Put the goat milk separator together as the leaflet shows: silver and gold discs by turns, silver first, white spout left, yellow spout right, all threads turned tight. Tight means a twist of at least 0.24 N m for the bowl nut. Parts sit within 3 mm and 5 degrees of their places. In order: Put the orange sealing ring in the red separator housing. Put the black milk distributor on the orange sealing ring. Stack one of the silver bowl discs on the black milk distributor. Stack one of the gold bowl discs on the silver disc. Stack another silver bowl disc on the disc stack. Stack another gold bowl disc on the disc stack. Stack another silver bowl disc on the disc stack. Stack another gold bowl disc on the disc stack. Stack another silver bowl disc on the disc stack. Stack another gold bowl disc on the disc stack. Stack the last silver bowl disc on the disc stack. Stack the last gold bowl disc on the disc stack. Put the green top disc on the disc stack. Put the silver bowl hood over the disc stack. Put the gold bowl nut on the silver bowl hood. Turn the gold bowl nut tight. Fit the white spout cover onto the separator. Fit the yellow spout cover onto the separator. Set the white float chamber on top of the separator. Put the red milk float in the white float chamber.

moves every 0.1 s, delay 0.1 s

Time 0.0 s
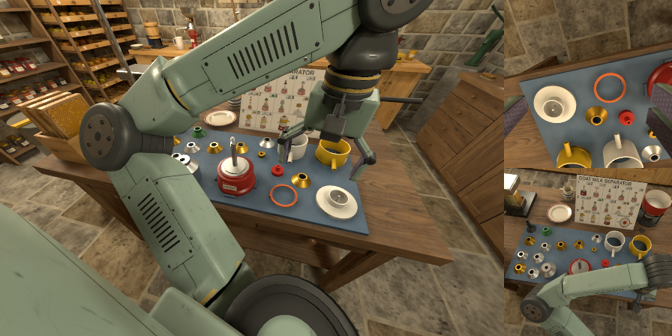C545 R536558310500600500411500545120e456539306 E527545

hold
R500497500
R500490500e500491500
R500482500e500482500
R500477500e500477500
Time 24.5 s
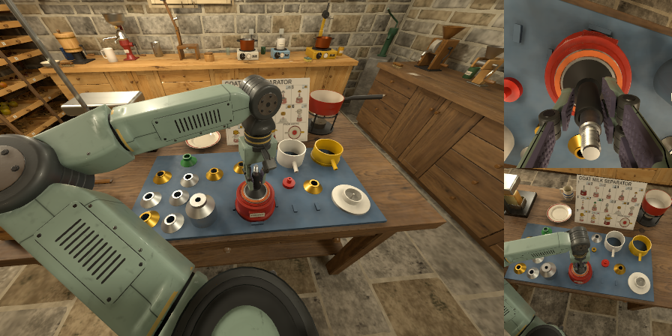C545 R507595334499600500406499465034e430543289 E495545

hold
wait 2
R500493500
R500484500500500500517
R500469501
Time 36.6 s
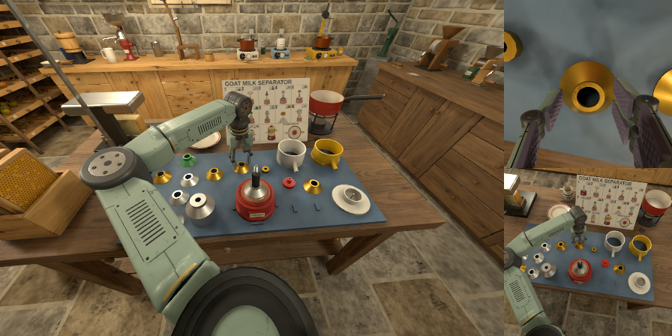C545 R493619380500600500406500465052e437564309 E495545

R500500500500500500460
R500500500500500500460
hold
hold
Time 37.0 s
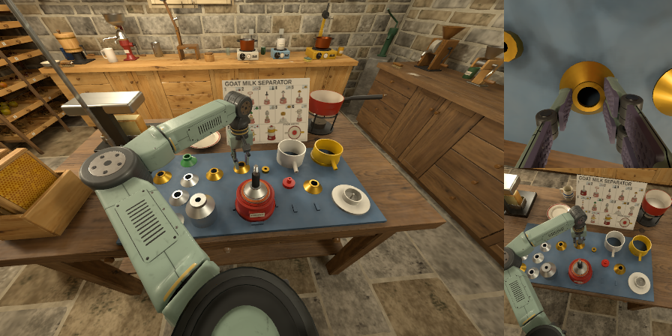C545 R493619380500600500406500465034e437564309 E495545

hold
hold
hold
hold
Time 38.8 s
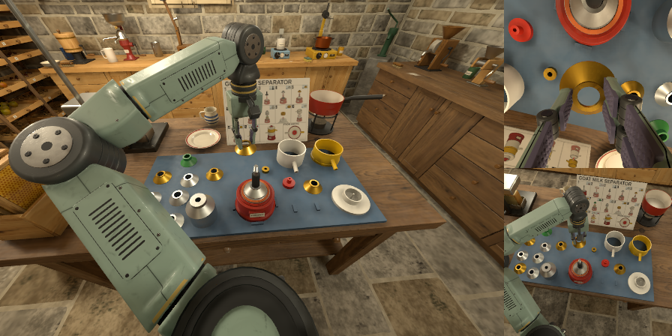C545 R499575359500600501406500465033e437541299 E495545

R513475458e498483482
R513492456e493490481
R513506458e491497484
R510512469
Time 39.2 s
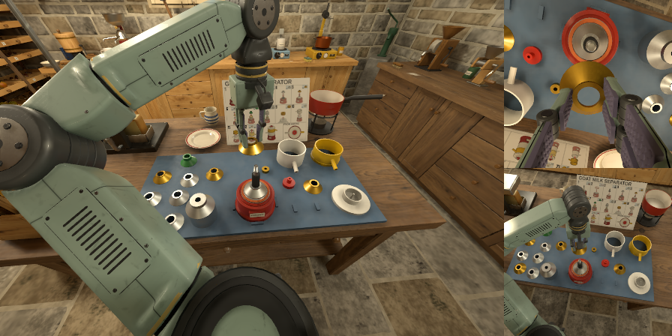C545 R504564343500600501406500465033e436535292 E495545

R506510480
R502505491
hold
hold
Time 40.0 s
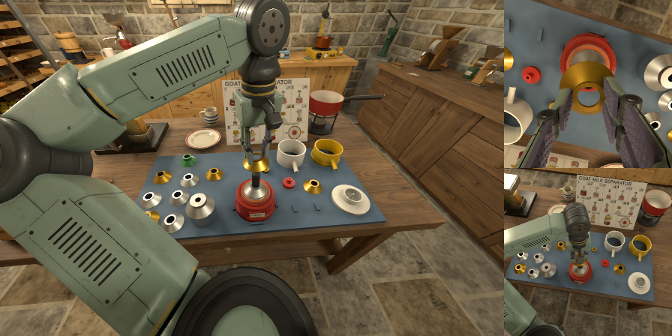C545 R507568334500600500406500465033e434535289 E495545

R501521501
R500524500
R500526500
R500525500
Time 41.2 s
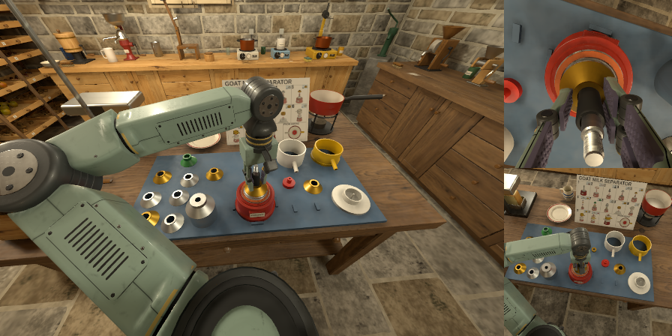C545 R507596334498600500406498465033e430546291 E495545

hold
hold
hold
hold
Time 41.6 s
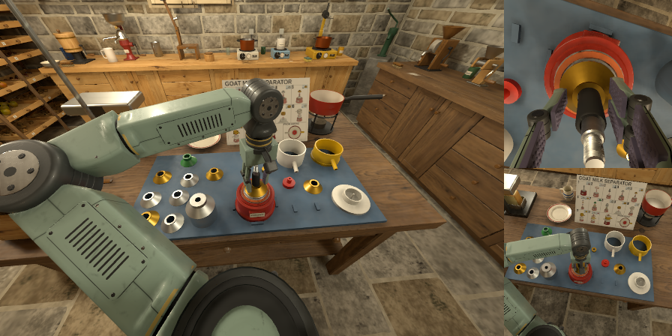C545 R507597334498600500406498465050e429546291 E495545

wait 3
R500493500
R500484500500500500506
R499470500
R496459500
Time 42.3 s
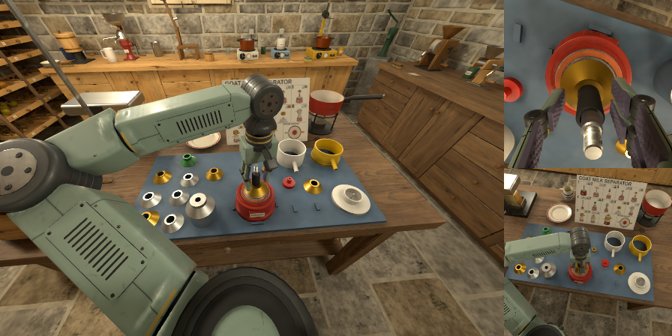C545 R507594334498600500406498465050e430545291 E495545

R486454501
R475460503
R461480504e487504479
R451501505e480516474
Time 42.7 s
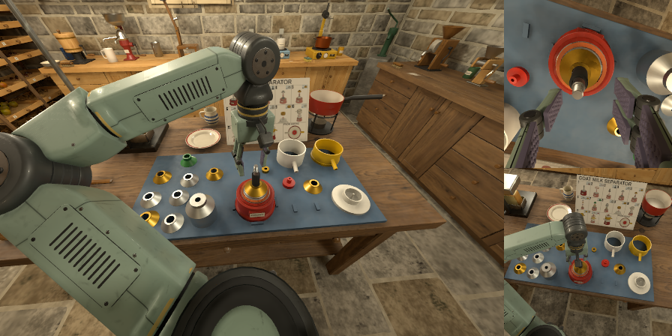C545 R502577335498600501406499465056e430540287 E495545

R447518505499500499500e478516466
R450525505e482511464
R451527504e484514468
R452528505e487512470
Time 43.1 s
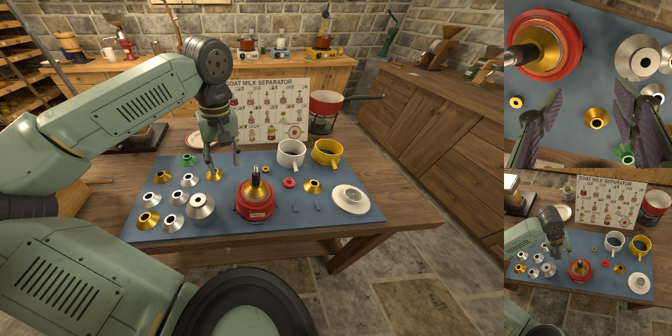C545 R482581337500600499406500465056e422546274 E495545

R450529505e490507469
R451528505e491511473
R452527504e491518479
R451528505
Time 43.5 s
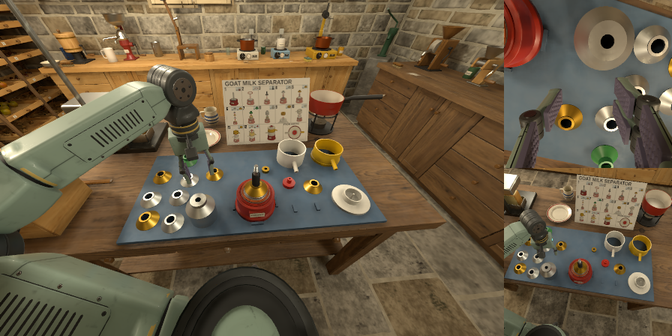C545 R462592339500600499406500465056e417551263 E495545

R453527505
R458524504501500500500
R468518503
R480511502
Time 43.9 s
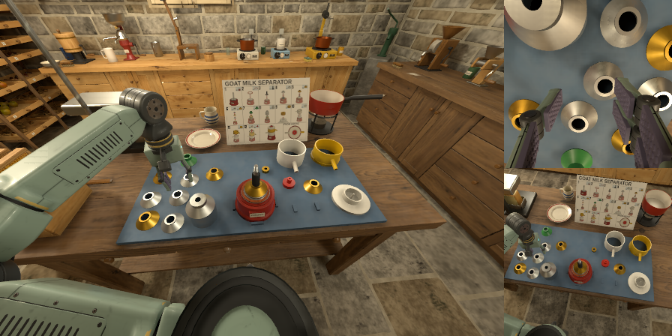C545 R443604340500600500406500465056e414560257 E495545

R491505502500500501500
hold
R500500500
hold
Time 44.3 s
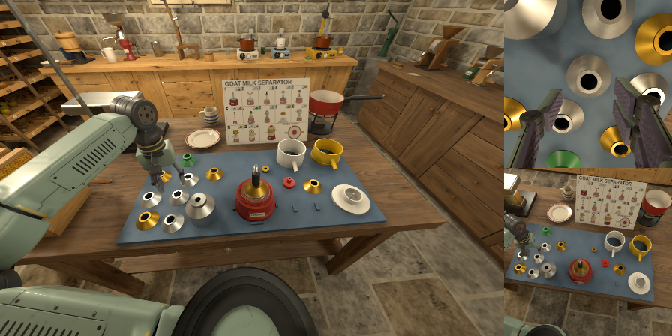C545 R437607341500600500406500466056e414562256 E495545

R500501500
R500506500
R500513500
R500521500
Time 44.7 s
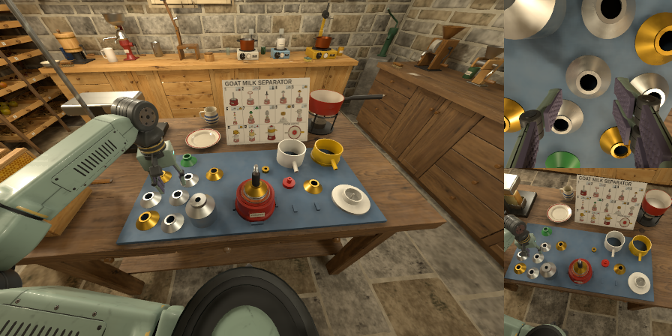C545 R437608341500600500406500465056e413562255 E495545

R500527500
R500524500
R499517500
R500508499
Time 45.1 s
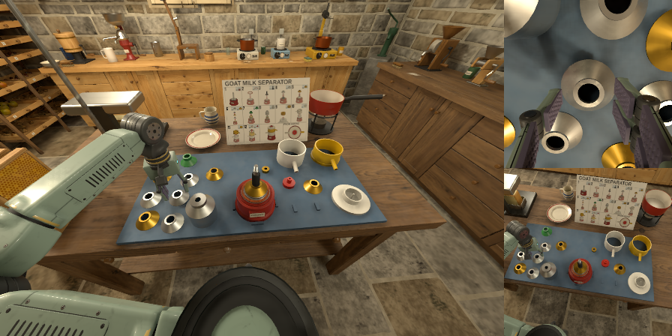C545 R437618341500600500406500465056e413567255 E495545

hold
R500500500
R500500501501500500460
R500500500500500500460
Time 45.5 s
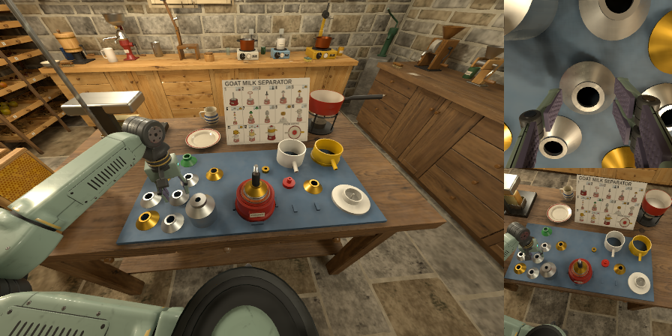C545 R437619341500600500406500465056e413568255 E495545

R500500500500500500460
R500500500500500500460
R500500500500500500460
R500500500500500500462
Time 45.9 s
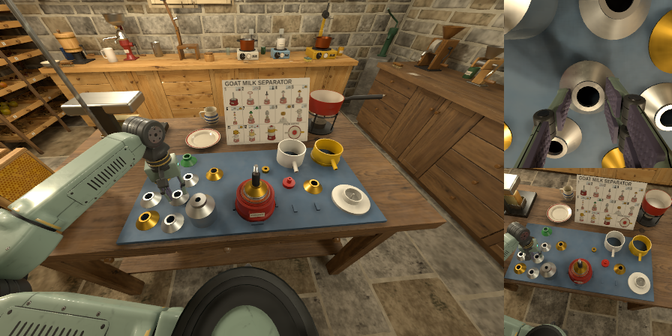C545 R437619341500600500406500465034e413568254 E495545

hold
hold
hold
hold
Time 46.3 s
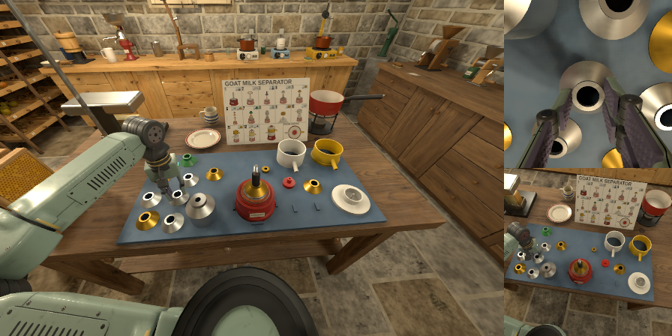C545 R437619341500600500406500465033e413568254 E495545

hold
hold
R500495500
R500487500
R501477500
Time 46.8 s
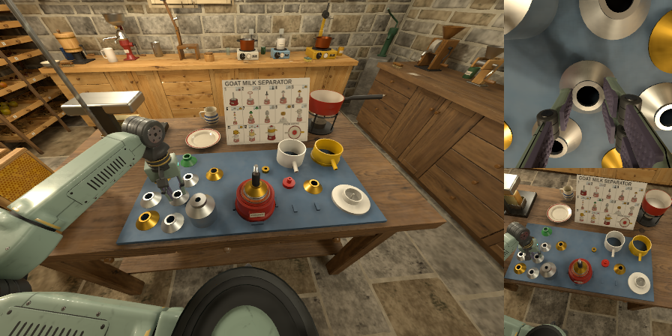C545 R437618341500600500406500465033e413568254 E495545

R503469500
R511461499e505474504
R520457498e509460502
R530458497e511459504
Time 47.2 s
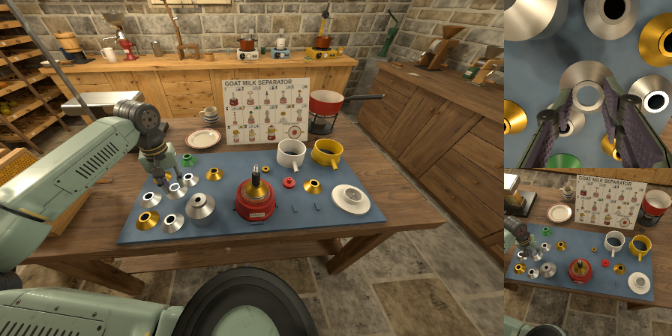C545 R439606341500600500406500465033e414561255 E495545

R537461496e510468507
R539465496e509476510
R540465496e509480513
R541464496e509484517
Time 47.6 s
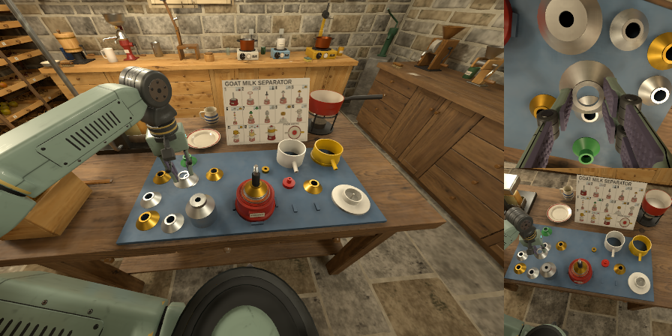C545 R455589339499600500406500465033e419545259 E495545

R541464497
R539466497
R540466496e513482520
R542468496e514483521
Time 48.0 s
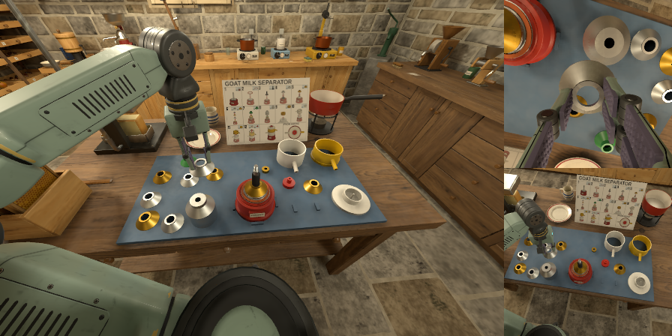C545 R469576338499600500406500465033e423539264 E495545

R544471496
R548481495e516487526
R550491495e515495531
R548503496e513501532
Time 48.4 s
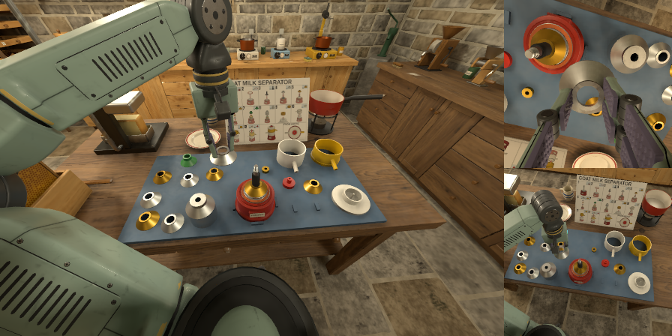C545 R487564336499600500406500465033e429532274 E495545

R543510496e511507533
R531512497e507508525
R519509499e504504514
R508505499e502501505
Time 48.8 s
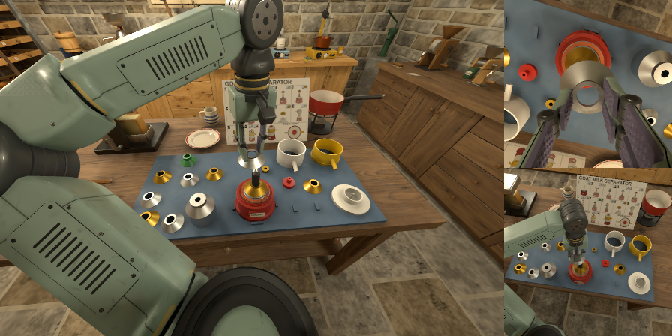C545 R505567334499600500406499465033e434533286 E495545

hold
hold
hold
R499506501
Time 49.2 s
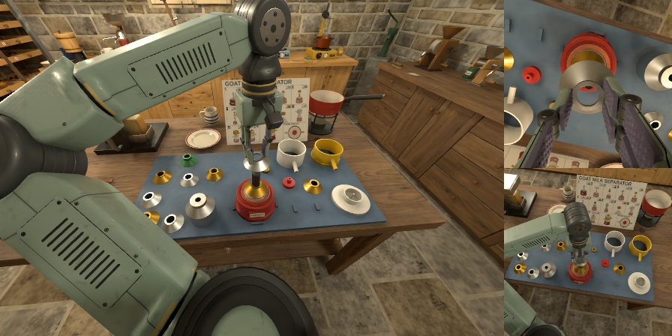C545 R507568334500600500406500465033e434533287 E495545

R499513501
R499519500
R499523500
R499525500
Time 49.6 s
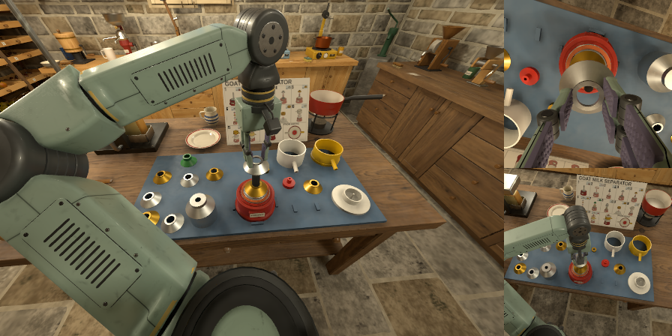C545 R507572334500600500406500465033e433535288 E495545

R500525500
R500525500
R500526500
R500527500e496508500
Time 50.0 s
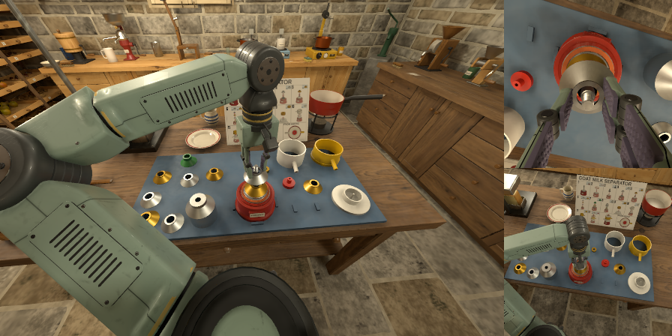C545 R507583334500600500406500465033e431540289 E495545

R500527500
R500521500
R500514500
R500506500
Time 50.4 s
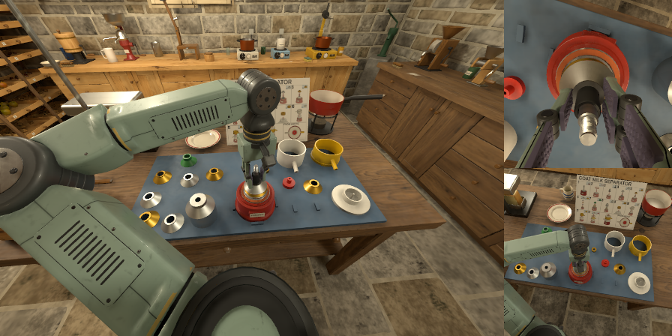C545 R507593334500600500406500465033e429544289 E495545

R500502500500500500518
hold
hold
hold
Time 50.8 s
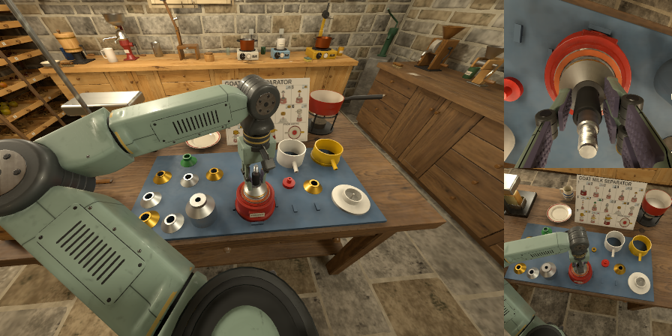C545 R507595334500600500406500465038e429544289 E495545

hold
hold
hold
hold
R500493500
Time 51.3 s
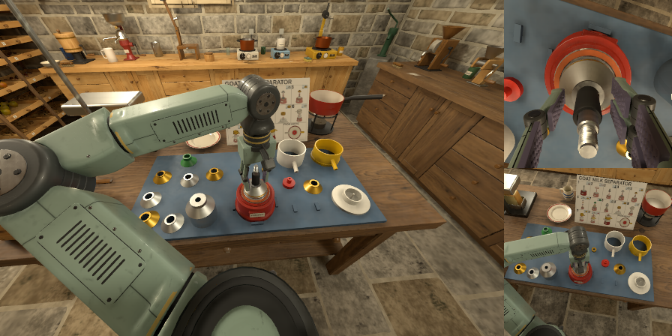C545 R507595334500600500406500465051e429544289 E495545

R498487501500500500505
R488488510
R476494521
R466505529
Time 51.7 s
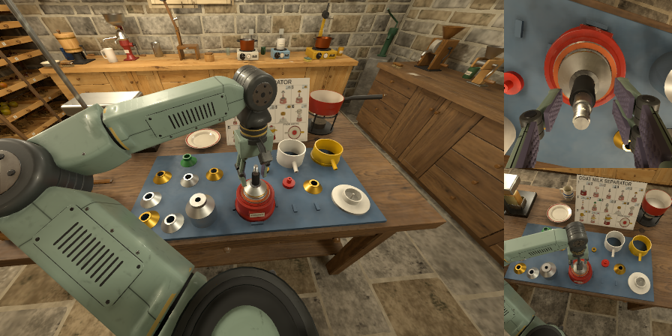C545 R503591337500600500406500465056e429544288 E495545

R461514534
R459519535
R459519536
R459518535
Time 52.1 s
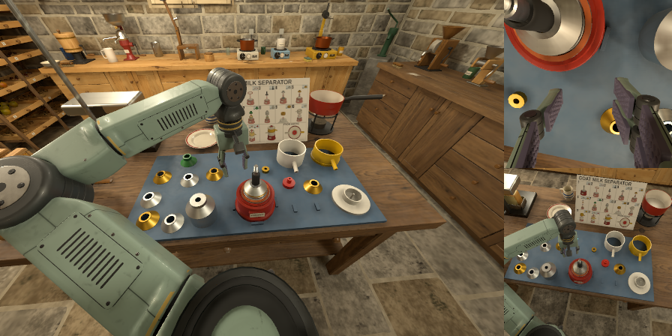C545 R488596350500600499406500465056e426550287 E495545

R459519535
R461519533
R465517531
R474512523
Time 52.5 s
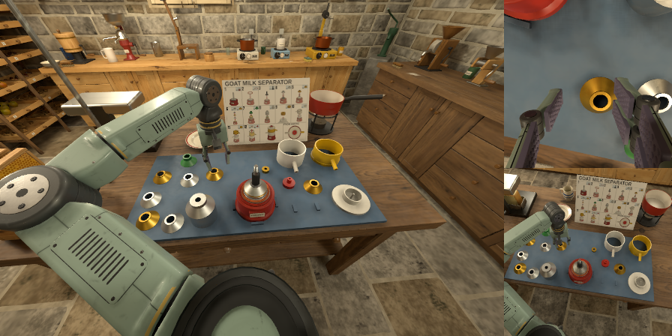C545 R471604364501600499406500465056e424557289 E495545

R484507515
R492503507
hold
hold
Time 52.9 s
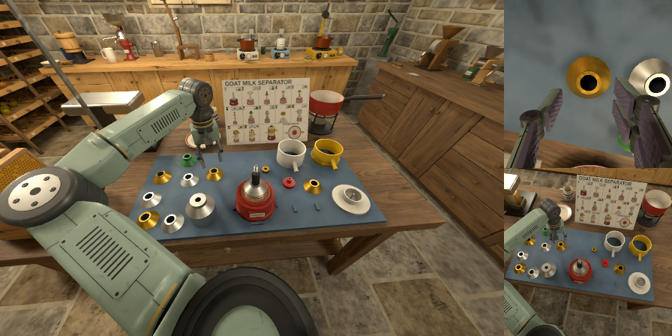C545 R465607370500600500406500465056e425559291 E495545

hold
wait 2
R501500501
hold
hold
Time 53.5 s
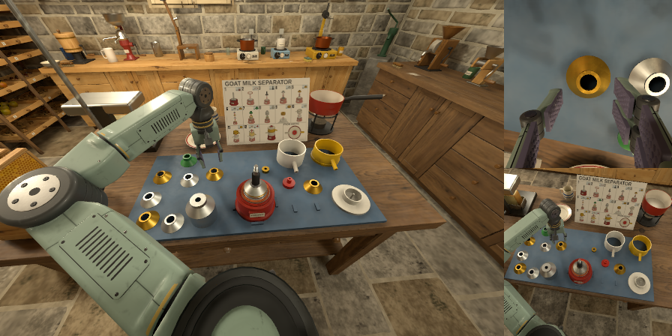C545 R465607370500600500406500465056e425559290 E495545

hold
R500506500
R500514500
R499523500
R499528500
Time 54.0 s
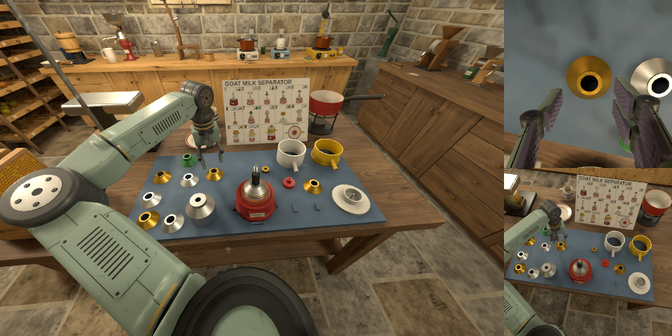C545 R466609370500600500406500465056e424560291 E495545

R499524500
R500517500
R500508500
R500503500
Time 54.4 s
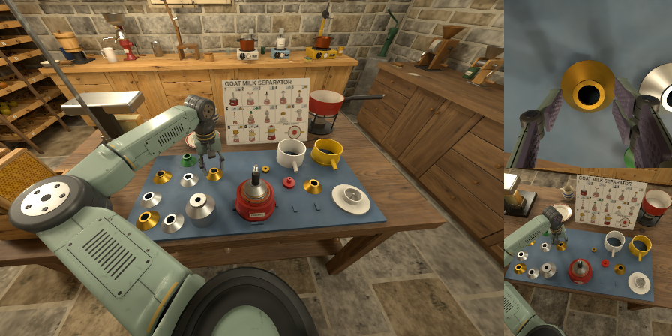C545 R465619370500600500406500465056e423565290 E495545

hold
R500500500500500500460
R500500500500500500460
R500500500500500500460
